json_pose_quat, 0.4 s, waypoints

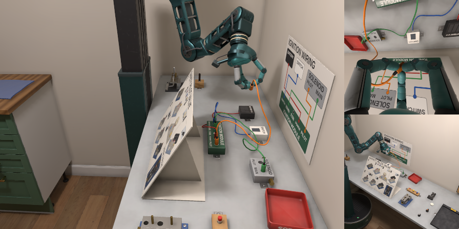R 358 -302 1077, 36 -20 -91, 62 78 8, 10, tips 0 -15 136, 9 5 135, -14 8 137. Base. Camera 161 -1221 1490, -8 86 -50, 100 8 -3
{"arm": {"position": [0.358, -0.302, 1.077], "rotation": [0.207, 0.331, 0.920, -0.033], "gripper": 0.010, "thumb": [0.000, -0.015, 0.136], "index": [0.009, 0.005, 0.135], "middle": [-0.014, 0.008, 0.137]}, "base": [0.000, 0.000, 0.000]}

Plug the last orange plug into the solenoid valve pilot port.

{"arm": {"position": [0.374, -0.395, 1.062], "rotation": [0.168, 0.393, 0.890, -0.158], "gripper": 0.000, "thumb": [0.000, -0.008, 0.131], "index": [0.008, 0.005, 0.135], "middle": [-0.004, 0.001, 0.128]}}
